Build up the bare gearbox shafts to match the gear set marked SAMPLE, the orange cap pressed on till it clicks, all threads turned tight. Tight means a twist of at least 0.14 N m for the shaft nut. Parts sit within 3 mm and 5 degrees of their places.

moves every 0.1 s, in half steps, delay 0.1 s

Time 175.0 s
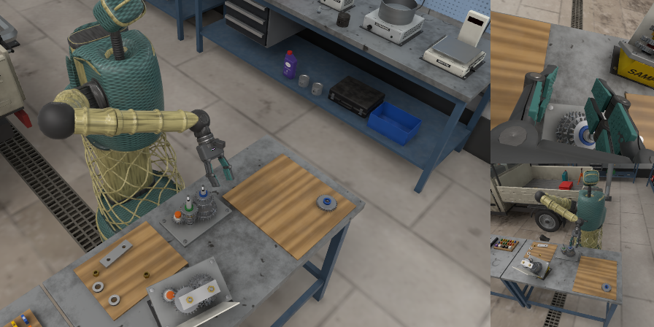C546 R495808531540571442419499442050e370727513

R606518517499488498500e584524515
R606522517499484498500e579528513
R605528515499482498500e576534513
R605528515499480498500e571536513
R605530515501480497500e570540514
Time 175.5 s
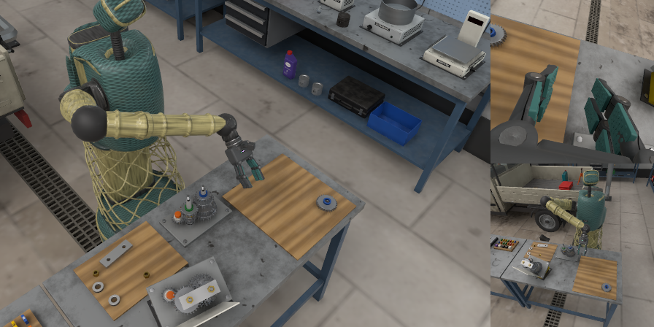C546 R526813535548571449427499431050e392732517

R603532516501480497500e571542516
R602534514499482498500e570544518
R602536514499484498500e572546522
R603536516499484498500e572548526
R600534515499484498500e570552527
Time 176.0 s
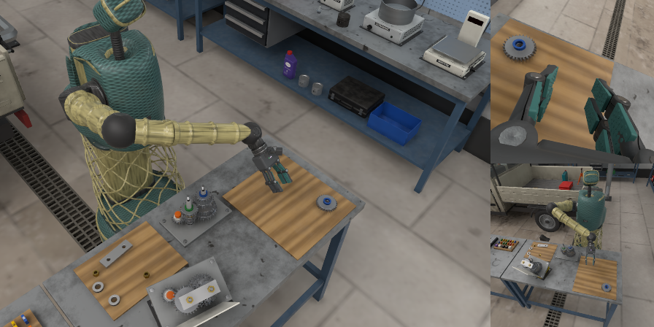C546 R555821539556571457439500421050e412744523

R600536515499484498500e569556530
R602536514501484497500e570556534
R602536514501484497500e567558538
R600536515499484498500e567564543
R600536515499484498500e568570547
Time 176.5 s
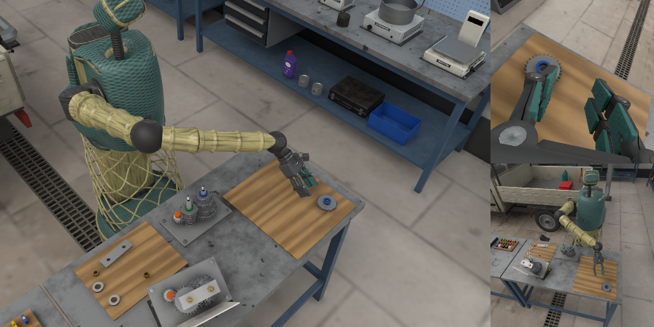C546 R582831543561572466451500413050e432758532

R597540514499486498500e566572552
R587546513499486498500e562574553
R570550511498488497500e549568546
R541544504e530550529
R517532502
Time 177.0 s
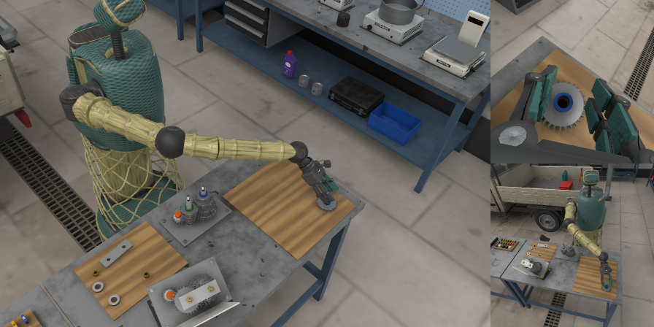C546 R605842547565571473462500407050e449777546

R504514500
hold
hold
R499506498
R500514500
